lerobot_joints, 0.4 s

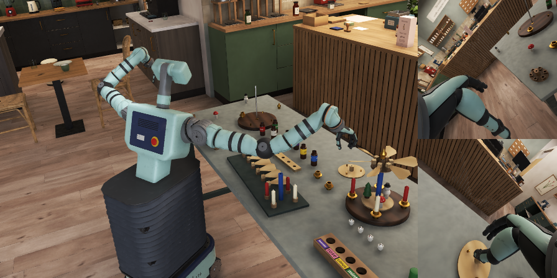R joints 19 81 56 54 83 -104 27, 400 -796 102, 1 1 -100, 74 -67 0, 32, tips 13 17 104, 18 62 105, 3 61 105. L joints 41 102 16 102 139 -100 35, 502 377 223, 0 0 -100, -91 42 0, 81, tips 13 10 103, 18 -89 104, 3 -90 105. Torso joints 86. Base. Camera -1058 -1270 928, 68 58 -45, 60 -79 -10
{"right_j1.pos": 18.9, "right_j2.pos": 81.4, "right_j3.pos": 55.7, "right_j4.pos": 54.5, "right_j5.pos": 82.7, "right_j6.pos": -103.9, "right_j7.pos": 26.9, "right_grip.pos": 39, "right_thumb_x.pos": 13.1, "right_thumb_y.pos": 17.2, "right_thumb_z.pos": 104.3, "right_index_x.pos": 17.9, "right_index_y.pos": 61.5, "right_index_z.pos": 105.5, "right_middle_x.pos": 3.4, "right_middle_y.pos": 61.3, "right_middle_z.pos": 105.3, "left_j1.pos": 40.5, "left_j2.pos": 102.4, "left_j3.pos": 16.5, "left_j4.pos": 102.2, "left_j5.pos": 139.4, "left_j6.pos": -100.4, "left_j7.pos": 34.9, "left_grip.pos": 100, "left_thumb_x.pos": 12.7, "left_thumb_y.pos": 10.4, "left_thumb_z.pos": 103.3, "left_index_x.pos": 17.8, "left_index_y.pos": -89.1, "left_index_z.pos": 104.3, "left_middle_x.pos": 3.5, "left_middle_y.pos": -89.5, "left_middle_z.pos": 105.2, "t1.pos": 85.6, "forward.pos": 0.0, "left.pos": 0.0, "turn_left.pos": 0.0}

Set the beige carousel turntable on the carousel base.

{"right_j1.pos": 19.1, "right_j2.pos": 81.7, "right_j3.pos": 53.4, "right_j4.pos": 45.6, "right_j5.pos": 74.4, "right_j6.pos": -93.7, "right_j7.pos": 24.4, "right_grip.pos": 39, "right_thumb_x.pos": 13.2, "right_thumb_y.pos": 16.9, "right_thumb_z.pos": 104.3, "right_index_x.pos": 17.9, "right_index_y.pos": 61.6, "right_index_z.pos": 105.5, "right_middle_x.pos": 3.4, "right_middle_y.pos": 61.4, "right_middle_z.pos": 105.3, "left_j1.pos": 40.5, "left_j2.pos": 102.3, "left_j3.pos": 16.5, "left_j4.pos": 102.2, "left_j5.pos": 139.4, "left_j6.pos": -100.5, "left_j7.pos": 34.9, "left_grip.pos": 100, "left_thumb_x.pos": 12.7, "left_thumb_y.pos": 10.4, "left_thumb_z.pos": 103.3, "left_index_x.pos": 17.8, "left_index_y.pos": -89.1, "left_index_z.pos": 104.3, "left_middle_x.pos": 3.5, "left_middle_y.pos": -89.5, "left_middle_z.pos": 105.2, "t1.pos": 85.6, "forward.pos": 0.0, "left.pos": 0.0, "turn_left.pos": 0.0}
